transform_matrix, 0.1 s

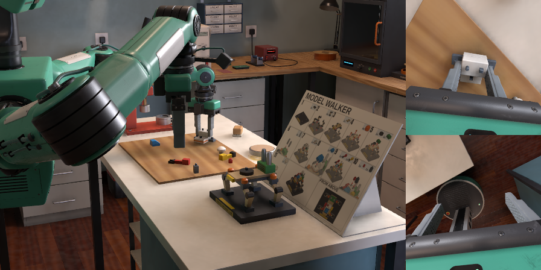R 398 -297 1111, 0 0 -100, -14 -99 0, 110. L 644 588 845, 0 0 -100, 71 -70 0, 41. Base. Camera 215 -1369 1425, 20 94 -28, 98 -21 -1
right matrix: 0.990 -0.141 0.000 0.398 -0.141 -0.990 0.002 -0.297 -0.001 -0.002 -1.000 1.111; gripper: 0.110
left matrix: 0.704 0.710 -0.004 0.644 0.710 -0.704 -0.002 0.588 -0.005 -0.001 -1.000 0.845; gripper: 0.041
base: 0.000 0.000 0.000

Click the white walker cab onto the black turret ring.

right matrix: 0.990 -0.141 0.000 0.398 -0.141 -0.990 0.004 -0.297 0.000 -0.004 -1.000 1.111
left matrix: 0.705 0.709 -0.004 0.643 0.709 -0.705 -0.002 0.578 -0.004 -0.002 -1.000 0.877; gripper: 0.031
